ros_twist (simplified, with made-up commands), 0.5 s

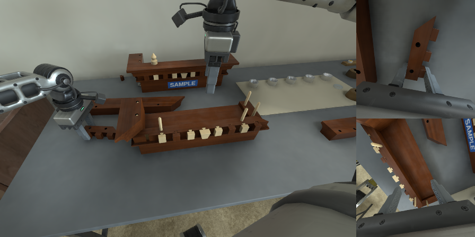R 400 -250 1012, 0 0 -100, 86 -50 0, 72. L 544 114 817, 0 0 -100, -89 45 0, 39. Base. Head -24 46. Camera 114 -33 1227, 64 -28 -72, -41 -91 0

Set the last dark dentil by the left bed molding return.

right_twist: {linear: {x: 0.000, y: 0.000, z: 0.000}, angular: {x: 0.00, y: 0.00, z: 0.00}}
right_gripper: {position: 0.072}
left_twist: {linear: {x: 0.003, y: 0.008, z: 0.056}, angular: {x: 0.00, y: 0.00, z: 0.00}}
left_gripper: {position: 0.029}
cmd_vel: {linear: {x: 0.000, y: 0.000}, angular: {z: 0.000}}
head: {pan: 0.00, tilt: 0.00}
